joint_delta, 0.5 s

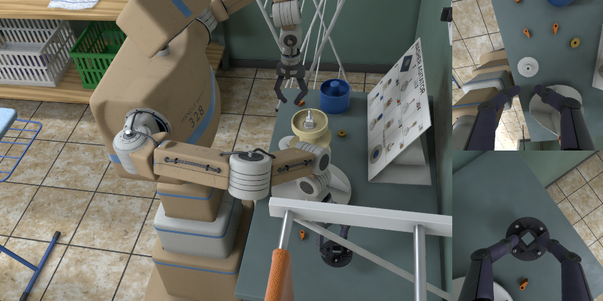R joints 96 15 -120 79 -67 -10 -77, 505 -250 100, 28 -21 -94, -61 -79 -1, 29, tips 0 -23 145, 0 23 146. L joints 110 44 -108 128 -71 9 -13, 312 237 189, -2 -12 -99, 99 -13 -1, 22, tips 0 19 146, 0 -19 147. Torso joints 493. Base. Camera 542 -1032 1325, -25 65 -72, 97 23 -13

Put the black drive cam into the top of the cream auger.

R663440558592451614410485t500520492i500469487 L393364332329486378685501t500500500i500499500 B500500500
